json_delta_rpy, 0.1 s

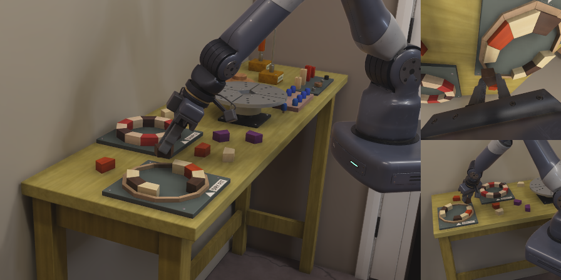R 612 44 70, 49 -8 -87, 14 99 -1, 25. Base. Camera 807 1270 552, -22 -91 -35, -98 22 5

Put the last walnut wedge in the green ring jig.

{"arm": {"position": {"x": 0.9, "y": 0.8, "z": -0.5}, "rotation": {"roll": -0.1, "pitch": 0.1, "yaw": 0.8}, "grip": 0.18}}
